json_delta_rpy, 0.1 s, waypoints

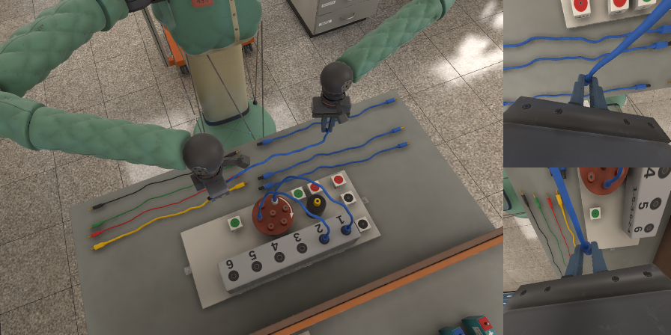R 726 -203 1120, 0 -3 -100, 100 10 0, 16. L 603 202 1002, 15 -5 -99, -37 -93 -1, 11. Base. Camera 1082 -182 1952, -42 10 -90, 35 93 -6

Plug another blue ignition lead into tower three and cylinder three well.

{"right": {"position": {"x": 23.0, "y": -32.9, "z": 1.6}, "rotation": {"roll": 5.8, "pitch": 0.4, "yaw": 5.0}, "grip": 0.00}, "left": {"position": {"x": 7.6, "y": -50.5, "z": 4.5}, "rotation": {"roll": -2.0, "pitch": -4.6, "yaw": 8.1}, "grip": 0.00}, "base": {"forward": 0.0, "left": -0.6, "turn_left": 0.0}}
